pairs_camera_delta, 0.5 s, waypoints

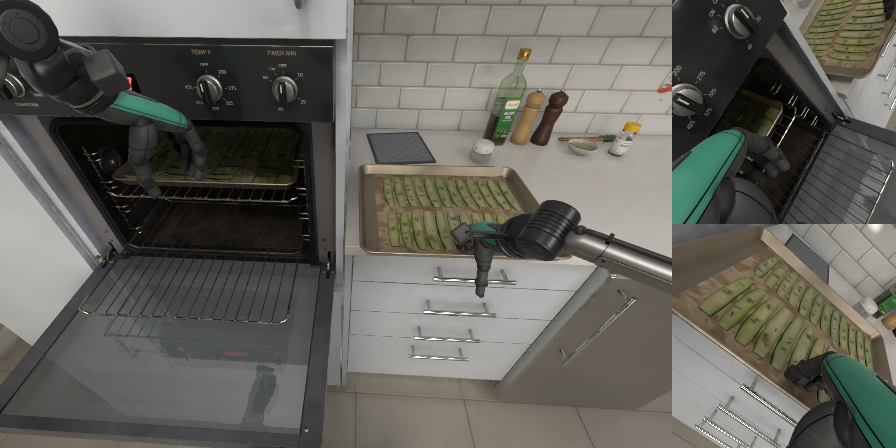R 268 84 621, 1 75 67, 3 -66 75, 96, tips 15 -12 123, 21 106 124, 4 106 125, -13 107 122, -28 104 102. L -235 -64 458, -8 80 59, -52 47 -71, 54, tips 15 -14 125, 21 -82 126, 4 -84 125, -12 -83 122, -27 -87 109. Camera 1428, 0 -74 -67

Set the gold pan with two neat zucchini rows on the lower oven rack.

R: position x=-3 y=+28 z=-29 rotation rx=+0.1 ry=+0.1 rz=+0.0 thumb thumb_x=+0 thumb_y=+0 thumb_z=+0 index index_x=+0 index_y=+0 index_z=+0 ring ring_x=+0 ring_y=+0 ring_z=+0 | L: position x=+65 y=+52 z=+6 rotation rx=-6.6 ry=+16.9 rz=+23.7 grip=+3 thumb thumb_x=+0 thumb_y=+3 thumb_z=+0 index index_x=+0 index_y=+0 index_z=+0 middle middle_x=+0 middle_y=+2 middle_z=+0 ring ring_x=+0 ring_y=+1 ring_z=+0 little little_x=+0 little_y=+2 little_z=+0
